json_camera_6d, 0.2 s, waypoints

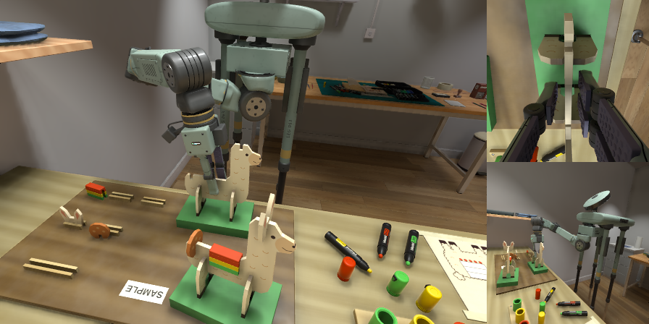R -64 48 561, 15 86 48, 16 -50 85, 22. Base. Camera 1251, 5 -86 -51
{"arm": {"position": [-0.064, 0.048, 0.561], "rotation": [-0.975, 0.046, 0.216, 0.164, -0.505, 0.847], "gripper": 0.022}, "base": [0.000, 0.000, 0.000]}

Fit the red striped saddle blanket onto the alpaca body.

{"arm": {"position": [-0.064, 0.036, 0.554], "rotation": [-0.975, 0.046, 0.216, 0.164, -0.505, 0.847], "gripper": 0.062}, "base": [0.000, 0.000, 0.000]}
